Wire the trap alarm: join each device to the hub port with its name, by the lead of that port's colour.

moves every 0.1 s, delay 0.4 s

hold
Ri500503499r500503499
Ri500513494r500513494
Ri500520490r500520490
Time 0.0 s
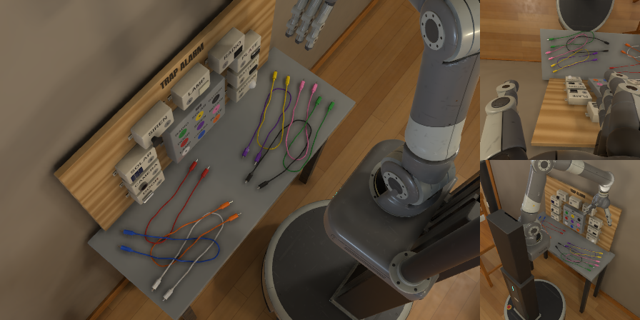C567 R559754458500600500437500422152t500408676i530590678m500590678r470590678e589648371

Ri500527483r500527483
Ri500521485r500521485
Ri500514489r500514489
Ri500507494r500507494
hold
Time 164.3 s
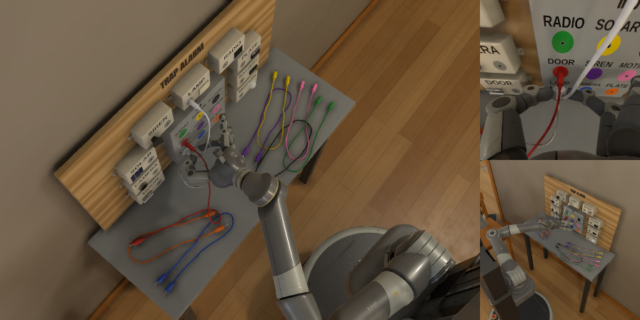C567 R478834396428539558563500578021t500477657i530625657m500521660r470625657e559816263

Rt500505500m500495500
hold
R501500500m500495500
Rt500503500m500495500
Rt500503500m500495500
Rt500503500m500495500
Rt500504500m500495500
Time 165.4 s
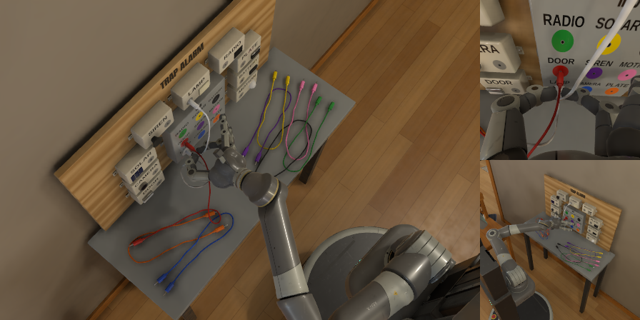C567 R478834396428539558563500578005t500483658i530625657m500511660r470625657e559816263

R492498507t500505497i500497503m500490495r500498502
R491499507t500511493i500493506m500482488r500494505
R490499507t500515492i500493506m500476485r500492507
R489500508i500492506m500476485r500492506
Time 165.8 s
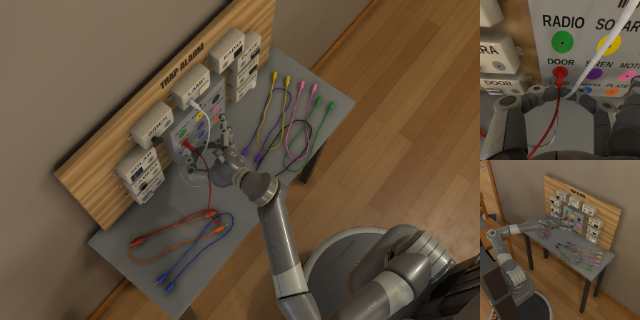C567 R478833396428539558563500578000t500486658i530625657m500509661r470625657e558816263

R488500509i500492506r500492506
R489500509i500492506r500492506
R490498508i500492505r500492505
R491498507i500492505r500492505
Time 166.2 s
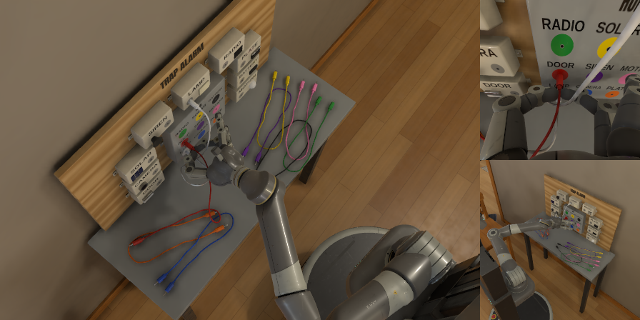C567 R477833397428539558563500578001t500486657i530618662m500510659r470619662e557815264

R493498505499500500500i500493504r500494504
R496498503i500492504r500493504e498500503
R498498501
R499499501i500494503r500498501
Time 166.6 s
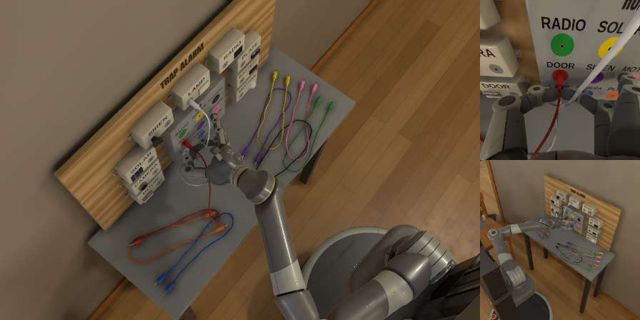C567 R476834398428539558563500578001t500486656i530608670m500510659r470608670e557816265

Ri500494503m500476484r500498501
R498499502
hold
hold
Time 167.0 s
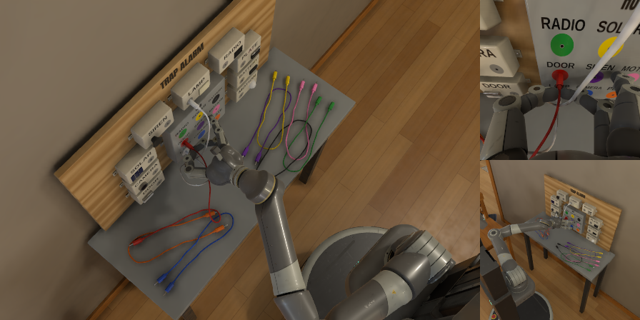C567 R476833398428539558563500578000t500486657i530600674m500510660r470601674e557816265

R499499501t500511494i500503499m500480487r500501499
R500499500t500497502i500514492m500498499r500511493
Rt500479508i500522487m500522507r500520486
R500499500t500476509i500519488m500531508r500522485
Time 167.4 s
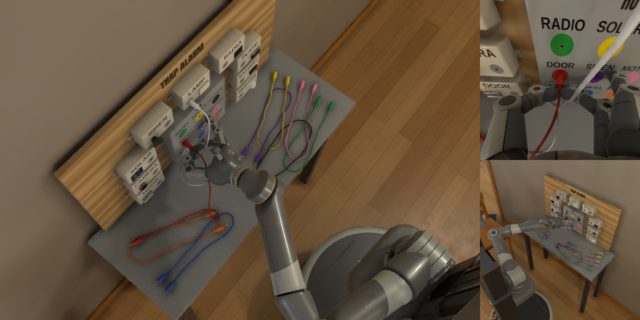C567 R476833398428539558563500578000t500486658i530595676m500509661r470600675e557816265

R500500500t500471508i500516489m500532508r500514490
R501500500t500484503i500510491m500516503r500508494
R502500498m500505501
R503500498t500498500i500504497
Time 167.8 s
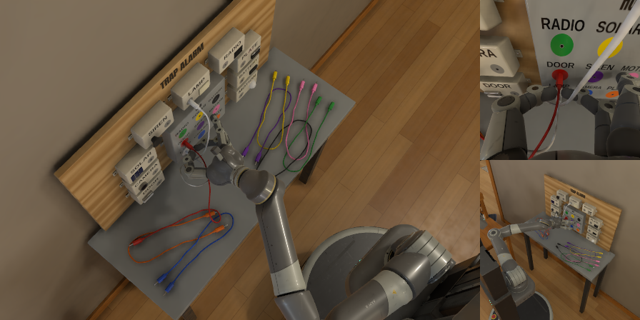C567 R476833397428539558563500578018t500478662i530612667m500519664r470613666e557816264

R504499497
R505499496i500504496
R506499495i500501499
R507499495
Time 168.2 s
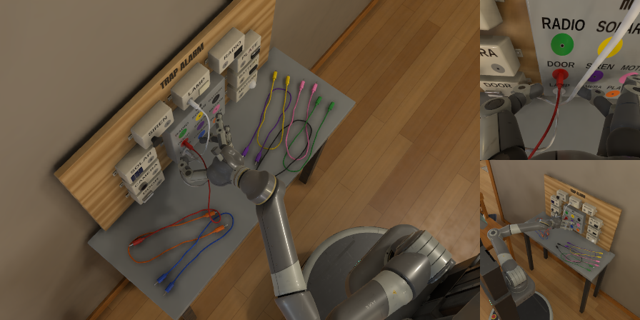C567 R477833397428539557563500578061t500457667i530620661m500541669r470624658e557816264

R508498494
R508497493
R510497492
R512496490
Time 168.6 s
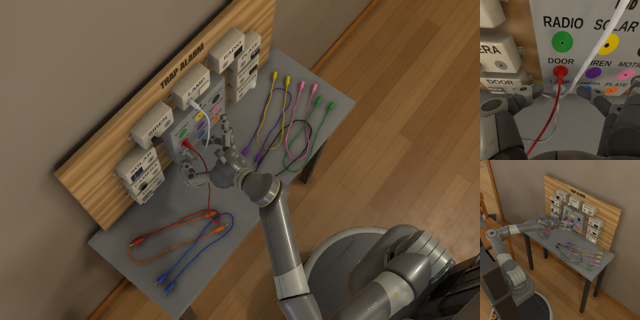C567 R479833395428539557563500578060t500457667i530625657m500541670r470624658e559815262

R515493485497501496500
R518490478494501493500
R520487470492503491500e531464484
R520486465491504489500e530476483
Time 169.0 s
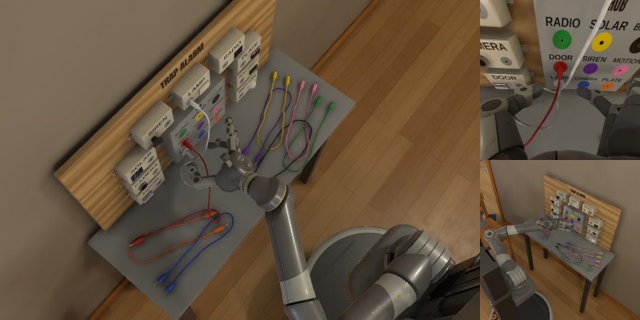C567 R483832392428539558563500578060t500458667i530624657m500541670r470624658e562815259

R517486460490506488500e519500484
R514487457489508488500e509518485
R510489453488510488500e507513489
R508490451486513488500e508500494
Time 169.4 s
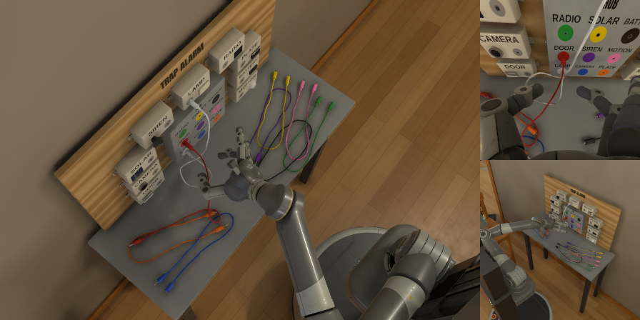C567 R491828381434551555565501576060t500458667i530624657m500541670r470624658e572803252

R504492452486515488500
R500496454487516489500
R497499461488515491500
R495501471490512494500
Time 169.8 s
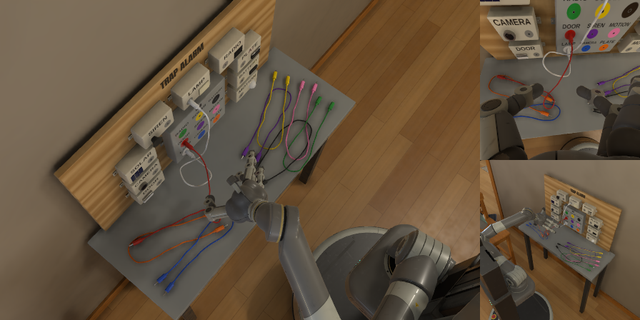C567 R498823361452570553574501567060t500458667i530624657m500541670r470624658e579807245

R496501483493508496500
R498501492
R499500498
hold
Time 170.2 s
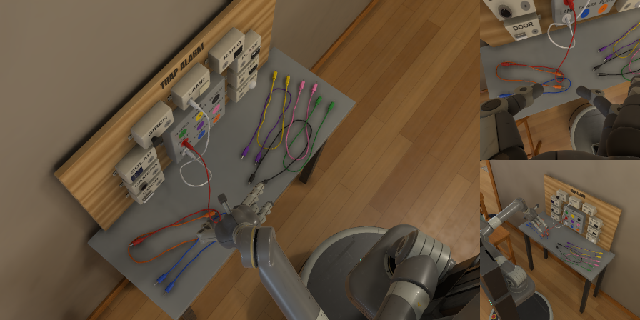C567 R499821343474584547588500548060t500458667i530624657m500541670r470624658e580804245

hold
hold
R492505497496506498500t500505495m500491491r500501499
R483511494491514497500t500511491m500488490
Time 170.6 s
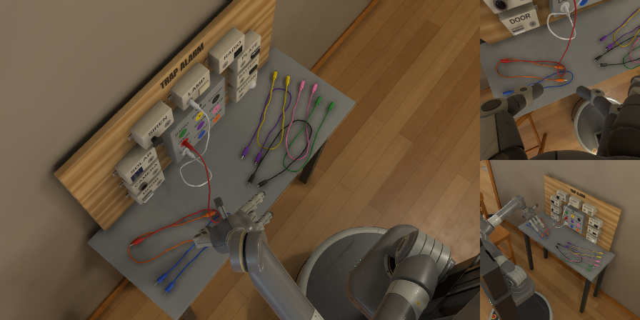C567 R498822339478587545590500544060t500458667i530624657m500541670r470624658e579803247

R473516493486520496500t500510492m500489493
R468519492483525496500t500507495m500492498
R464521493482528498500
R462523493481529500500t500502500m500495500
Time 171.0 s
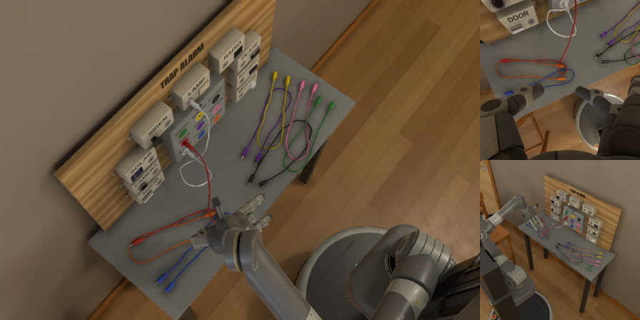C567 R496823338483589542593500538051t500461664i530624657m500535665r470624658e577802249

R461523494481529502500t500503501m500495500
R460524497482529504500t500504501
R458525498484528506500m500498499
R458525499485528508500t500507498i500496504m500492496r500499501e479521536
